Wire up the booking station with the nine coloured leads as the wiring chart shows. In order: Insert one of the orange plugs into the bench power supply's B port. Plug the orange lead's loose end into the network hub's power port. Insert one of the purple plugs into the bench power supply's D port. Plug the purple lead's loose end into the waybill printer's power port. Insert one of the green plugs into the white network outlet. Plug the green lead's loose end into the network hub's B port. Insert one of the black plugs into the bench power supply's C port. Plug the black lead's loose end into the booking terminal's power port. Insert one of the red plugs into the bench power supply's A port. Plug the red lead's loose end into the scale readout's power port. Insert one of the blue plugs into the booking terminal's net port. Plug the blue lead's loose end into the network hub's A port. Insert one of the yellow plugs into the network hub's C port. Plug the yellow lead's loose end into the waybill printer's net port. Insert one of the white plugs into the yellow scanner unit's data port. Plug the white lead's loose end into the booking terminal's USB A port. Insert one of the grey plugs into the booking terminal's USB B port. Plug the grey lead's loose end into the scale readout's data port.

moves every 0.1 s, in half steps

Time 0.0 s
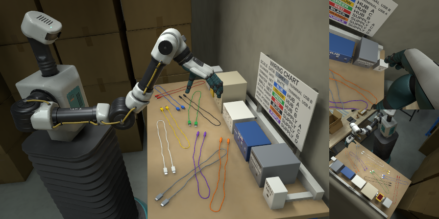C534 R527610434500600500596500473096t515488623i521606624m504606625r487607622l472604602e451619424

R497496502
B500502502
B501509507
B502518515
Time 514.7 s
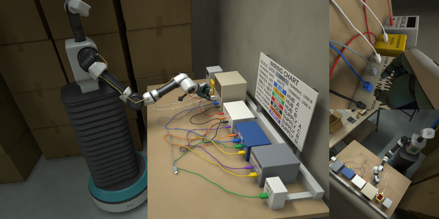C534 R553691558571570496508498600011t515528624i515566625m507543574r490540566l479539559e442668531

R469498402499540498500
R470502404499540498500
R471502406500540500500
R473502404500540500500
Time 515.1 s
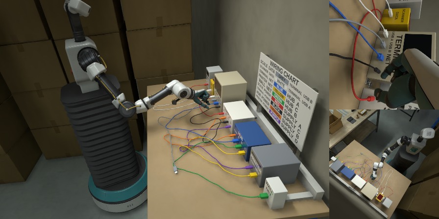C534 R547692538567570476535498594011t515528624i515566625m507543574r490540566l479539559e432672517

R474502406499540498500
R474504413497536500500
R479502425498532501500
R484500441500526500500
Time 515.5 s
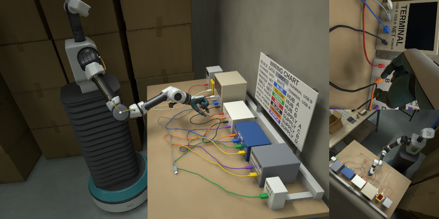C534 R542693520559570461557498582011t515528624i515566625m507543574r490540566l479539559e424671507

R489500463499518498500
R494498482
hold
hold
hold
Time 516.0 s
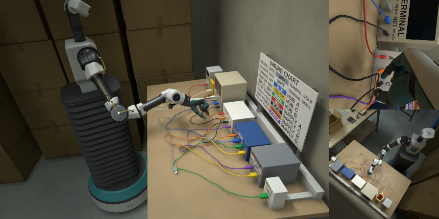C534 R541693516558569457561498579011t515528624i515566625m507543574r490540566l479539559e423671504

R493498485500506500500t500498500i500502500
R488500466500514500500
R484500444500524500500
R481502428498530501500
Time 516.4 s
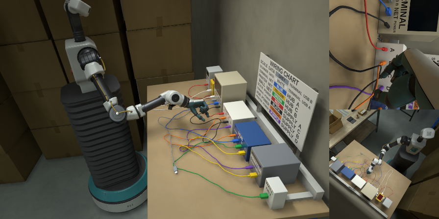C534 R539694510553570452568498573014t515526624i515568625m507543574r490540566l479539559e421669501

R478502415498536501500
R475504407498538501500
R475502405500538500500
R475502405499538498500
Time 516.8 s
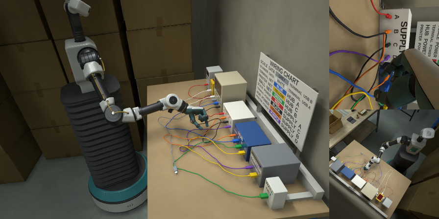C534 R534695490539570440584499554014t515526624i515568625m507543574r490540566l479539559e417665493

R477502403497540500500
R477504406498540501500
R480502414498536501500
R482502422498532501500
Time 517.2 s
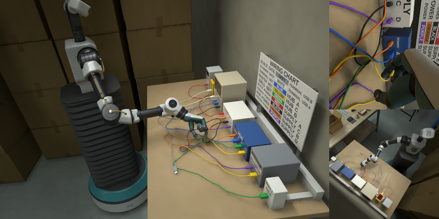C534 R529697471521570432596500529014t515526624i515568625m507543574r490540566l479539559e417660488

R484500438498526501500
R488498456500518500500
R493496478499510498500
R495498494
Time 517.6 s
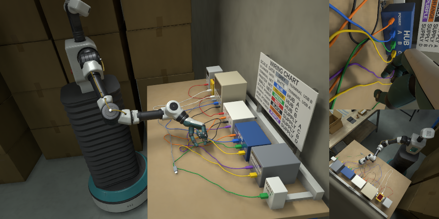C534 R527697460512570429599500516014t515526624i515568625m507543574r490540566l479539559e417658487

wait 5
R500496503
hold
R500496503
hold
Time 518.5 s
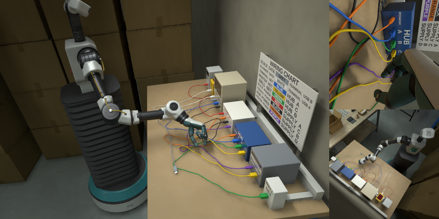C534 R527697461511569429599500516014t515526624i515568625m507543574r490540566l479539559e418659487

hold
B497499500
B488497500
B474495500
B462492499
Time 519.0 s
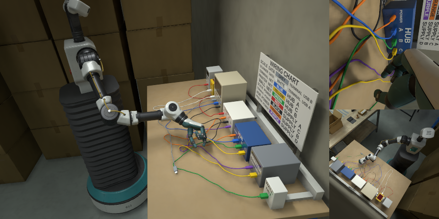C534 R524698459511569429599500515014t515526624i515568625m507543574r490540566l479539559e413659484

B452490499
B448489498
B447489499
B451490499
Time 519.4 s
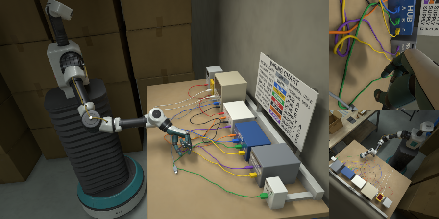C534 R506697447511569429599500515014t515526624i515568625m507543574r490540566l479539559e395659472

B459492499
B471494499
B485497500
hold
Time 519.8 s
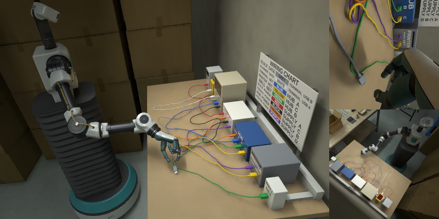C534 R492697438511570429599499515014t515526624i515568625m507543574r490540566l479539559e384659466

hold
hold
hold
hold
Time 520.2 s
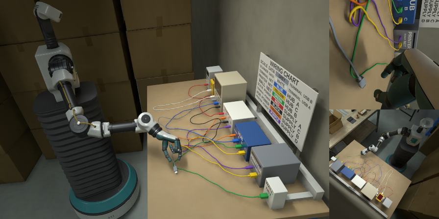C534 R493697439511569429599500515014t515526624i515568625m507543574r490540566l479539559e384659465

hold
hold
hold
R500500500
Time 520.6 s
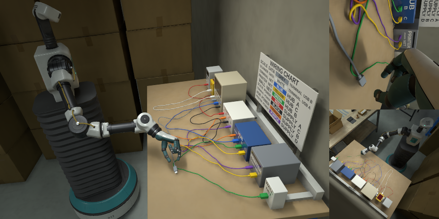C534 R493697438511569429599500515014t515526624i515568625m507543574r490540566l479539559e384659465

R504520486500504500500
R509542473500506500500
R509550473500506500500
R504544482
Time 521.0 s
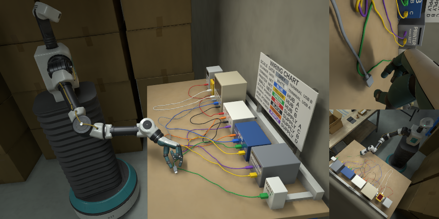C534 R494704434508570429599500512014t515526624i515568625m507543574r490540566l479539559e387663471

R499532493
R497520500
R498506507
R497498510
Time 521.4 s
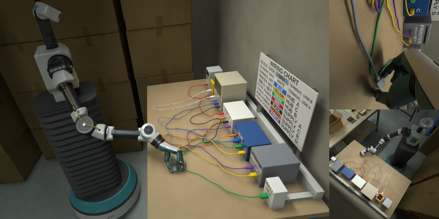C534 R494710433508569429599500511014t515526624i515568625m507543574r490540566l479539559e388665474

R497496512
R496498514
R497498512
R497498510
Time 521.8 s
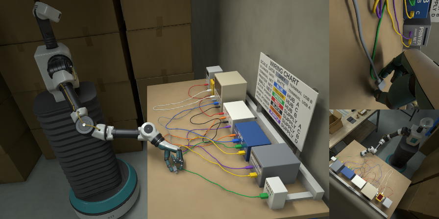C534 R494710435509569428599500512014t515526624i515568625m507543574r490540566l479539559e387665474

R497498510
hold
hold
hold
Rt501505500i500495500
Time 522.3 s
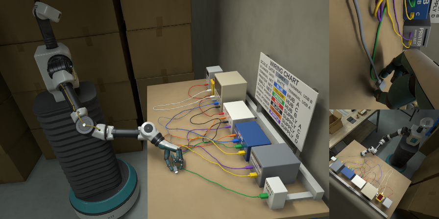C534 R494710436509569428599500512015t514526624i515568625m507543574r490540566l479539559e387666474

hold
Ri501494500
Rt501505500i501494500
Ri501493500
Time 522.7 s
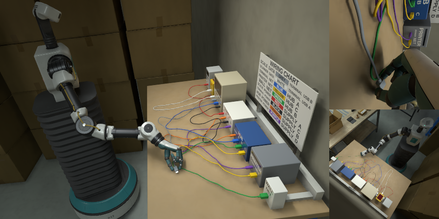C534 R494710436509569428599500512008t515531624i515564626m507543574r490540566l479539559e387666474

R498500501t500504500i501492499
Rt501501500i501495499
Rt501512496i502485495m500500499r500500499l500500499
Rt503523492i505474490m500500497r500500497l501500498
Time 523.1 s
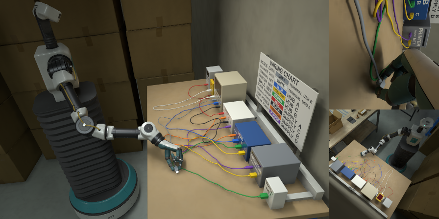C534 R494710436509569428599499512005t515532624i515562626m507543574r490540566l479539559e387666475

Rt504530487i507467485l501501497
Rm500500497r500500497
Ri506469485m500500497r500500497l501500497
R496500501m500500497r500500497l500500498
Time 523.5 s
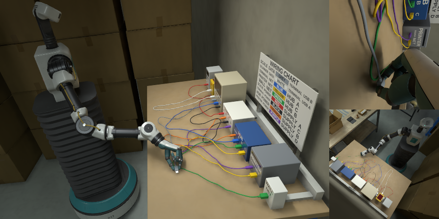C534 R494710436509569428599499512002t515535624i515560626m507544570r490540562l479540556e387666475

Rm500500497r500500497l500500498
Rm500500497r500500497l500500498
hold
R496492501m500500497r500501498l500501498
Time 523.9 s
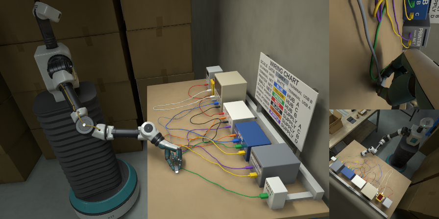C534 R494710436509569428599499512002t515535624i516560626m507544567r491540559l479539553e387666474

R496480501
R500462510500498500500
R504446528500492500500t503522492i504475489m500501498r499501498l500501499
R507444553498484501500t501513496i502483494
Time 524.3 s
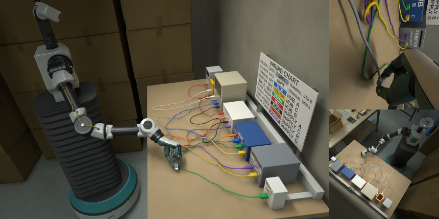C534 R494704439510569429599499514002t515535624i516560626m507544564r490541557l479541552e386664471

R512456583498476501500t502513496l500501499
R516468604500470500500r500502499
R518478613501466502500
R518482613501464502500t502516495i503482494
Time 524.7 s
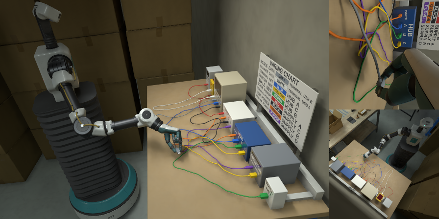C534 R498697457523569432594500533004t514533624i515560626m507545563r490543556l478542551e385666473

R518486613500464500500t502515495i503483494
R517488612502466499500t502516495i503482494
R518486613502464499500t502515495i503483494
R518486613500464500500t502516495i503482494
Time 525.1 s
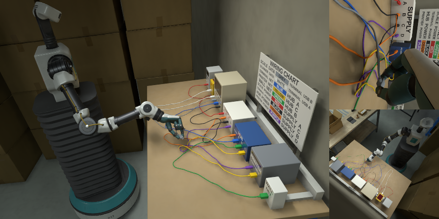C534 R502696478538569439585500552004t514534624i515560626m507545563r490543556l478542551e387672483

R517488612500464500500
R519488610500466500500t502515495i503483494
R519486610502466499500
R519488610501466502500
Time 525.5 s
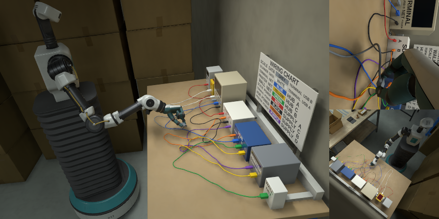C534 R508693503553569451568500574004t514533624i516560626m507545563r490543556l478542551e391677496

R517488609501464502500t502516495i502482493
R519488610500464500500
R519488610502464499500t503519493i503479492
R517488612502464499500t502518494i503481493
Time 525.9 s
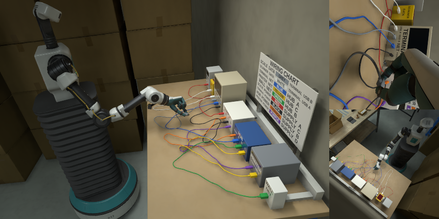C534 R512692526563569466547500588004t514533624i516560626m507545563r490543556l478542551e397677510

R517486609500464500500t503520493i504480492
R518486606500466500500t503522492i504477491
R516486597501470502500t504525491i505474489
R512490580501476502500t505527489i502471487
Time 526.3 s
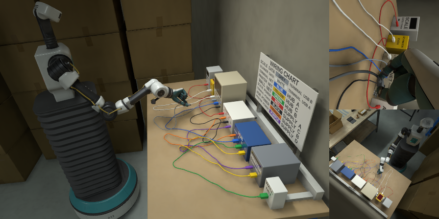C534 R517690548569570481526501597002t512535624i519559626m507545563r490543556l478542551e403674523

R510490561500480500500t507525490i501473488
R505492539502486499500t507523492i504476490
Rt506514495i502484494m500500499
R497496505t506514496
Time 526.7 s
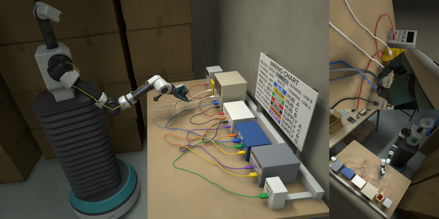C534 R519689557571570489516500599002t512535624i521559627m507545563r490543556l478542551e407672528

hold
Rt506515495
hold
Rt502516495i502485495m500500501
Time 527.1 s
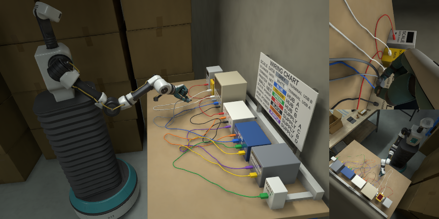C534 R518689557571570489516500599004t517533624i515559626m507545562r490543556l478542551e407672528

R497498500
R496498498
hold
hold
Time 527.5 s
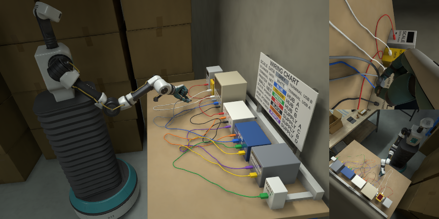C534 R518689557571570489516500599004t516533624i515560626m507545563r490543556l478542551e406672527

hold
B502501501
B508503505
Rt501516495 B516507511
B525511517
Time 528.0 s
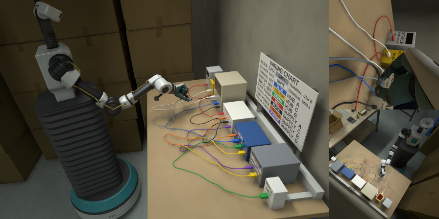C534 R520689561571569490514499599004t516533624i515560626m507545563r490543556l478542551e409672531

R503500508 B533515522
B539518526
B543520529
Rt501515495i503484494 B544521531
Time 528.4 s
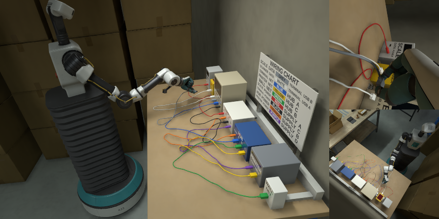C534 R532689588572570495507500600004t515533624i515560626m507545563r490543556l478542551e423672549

B545521531
B544520530
B541519528
B536517525
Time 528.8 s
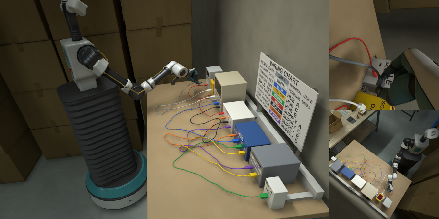C534 R544689620572570502498500600004t515533624i516560626m507545563r490543556l478542551e438672571

B530513520
B522509514
B513506509
hold
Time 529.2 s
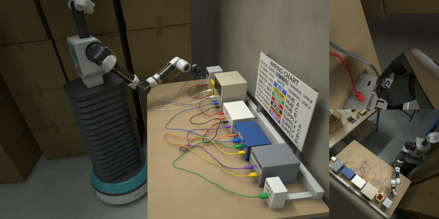C534 R548689638571570505494500600004t515533624i516560626m507545563r490543556l478542551e445672583

hold
hold
hold
hold
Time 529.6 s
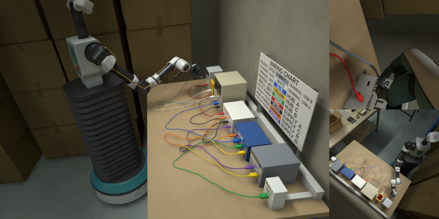C534 R548689637572570505493500600004t515533624i516560626m507545563r490543556l478542551e445672584

hold
hold
hold
hold
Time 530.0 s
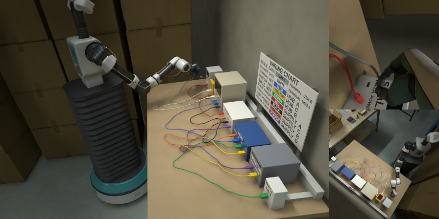C534 R548689638572570505493500600004t515533624i516560626m507545563r490543556l478542551e445672584

hold
hold
hold
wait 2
R502514506
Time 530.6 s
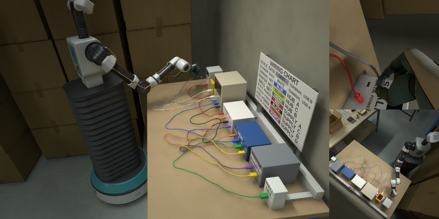C534 R548689638572570505493500600004t515533624i516560626m507545563r490543556l478542551e445672584

R506534511499498498500
R511550517
R514550517498498497500
R517538512
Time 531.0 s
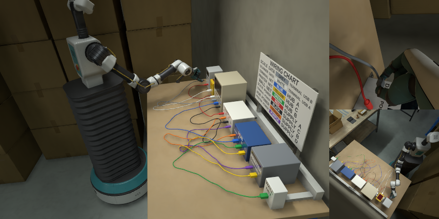C534 R551698641572569505492501600004t514533624i516560626m507545563r490543556l478542551e446671587

R515520506t502519494i503482494
R510506503t502522492i503479492
Rt502516495i502484495
Rt503514495
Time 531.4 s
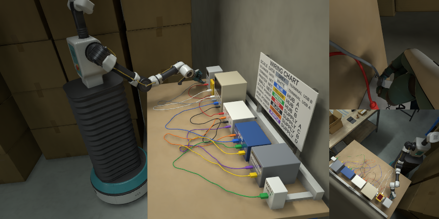C534 R553702641572569505492501600003t513534624i515560626m507545563r490543556l478542551e448669588

hold
Ri502483494
R498496501502500499500
R503496500503500498500
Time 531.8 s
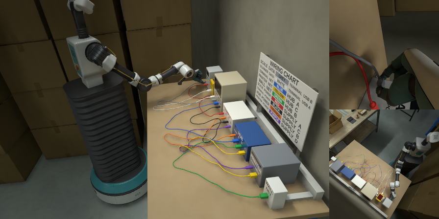C534 R553702641573569505492501600004t514533624i516560626m507545563r490543556l478542551e448669588

R504498499503502498500
R506496501
R504496502
R504494502
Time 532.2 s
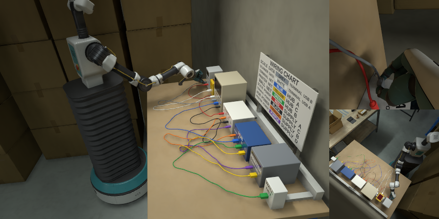C534 R555702641573568506493499600004t514533624i515560626m507545563r490543556l478542551e448668588

R506496501
R507494499500498500500
R507494499
Rt502519494i503482493
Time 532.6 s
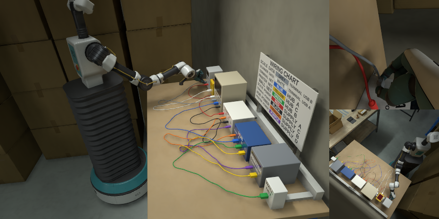C534 R556702642573568506492499600004t515533624i515560626m507545563r490543556l478542551e450667589

Rt502521493i504479492
Rt502524491i504476490
Rt503527489i505473488
Rt503529488i502471486
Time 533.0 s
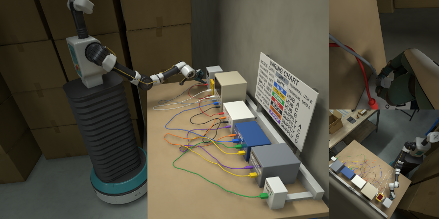C534 R556702641573568506492499600003t515534624i520560627m507545563r490543556l478542551e450666589

Rt504530487i502469485
hold
Rt506533485i506467483
R506496501500502500500t506535483i507465481
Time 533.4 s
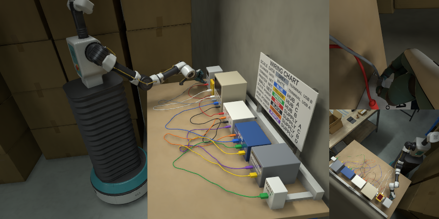C534 R556702642573568506492499600003t514534624i516559626m507545563r490543556l478542551e450666589

R506496501500504500500t506536482
R508494501i507464480
R510494500
R513494500500500497500
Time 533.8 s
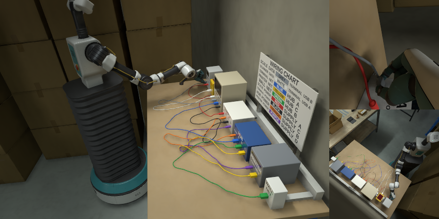C534 R557702642572569505493499600002t515535624i516560626m507545563r490543556l478542551e451666590

R514494499
R516494500
R517494499
R517494499
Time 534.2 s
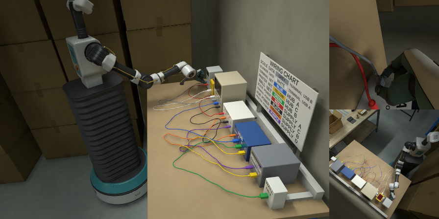C534 R557702642572569506493499600002t517535624i516560626m507545563r490543556l478542551e452665590

R517494499
hold
R513494497
R503494498t501535483
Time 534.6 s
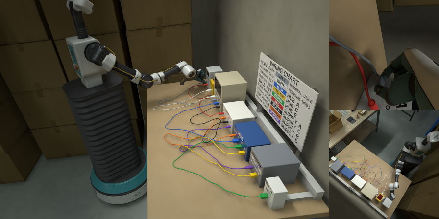C534 R558702642572569506493499600002t518535624i516560626m507545563r490543556l478542551e452664590

R495494497
R495494497
R496494498
hold
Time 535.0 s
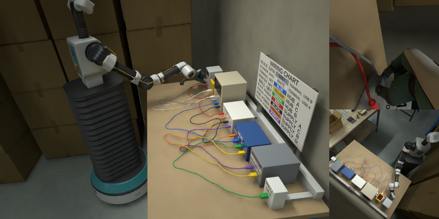C534 R557702642573568506493499600002t516535624i516560626m507545563r490543556l478542551e451666589

hold
hold
R502494499499498498500
R503494498499494498500
